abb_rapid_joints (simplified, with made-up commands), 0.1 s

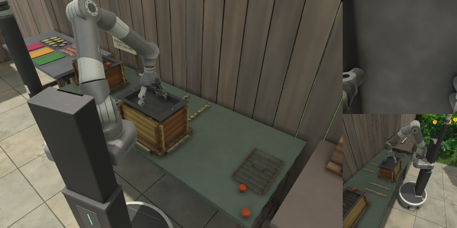R joints -44 31 -50 120 14 60 -23, 479 18 240, -13 1 -99, 94 -30 -12, 136, tips 0 -67 182, 30 93 177, 0 93 178, -30 92 177. Torso joints 827. Base. Camera -545 -602 1016, 72 35 -59, 41 -91 -4
MoveAbsJ [-44.5,30.6,-50.3,120.2,14.5,59.9,-23.3], v10, fine, tool0;
g_MoveTo 136.3;
Set_thumb [0.0,-67.0,182.4];
Set_index [30.3,92.8,176.8];
Set_middle [0.0,92.6,177.9];
Set_ring [-30.3,92.1,177.1];
Set_torso [827.2];
Set_base [0.0,0.0,0.0];

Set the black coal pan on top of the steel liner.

MoveAbsJ [-44.2,30.9,-50.0,120.4,15.1,59.2,-23.4], v30, fine, tool0;
g_MoveTo 152.3;
Set_thumb [0.0,-127.0,151.5];
Set_index [30.3,123.6,157.6];
Set_middle [0.0,125.7,155.7];
Set_ring [-30.3,126.6,155.1];
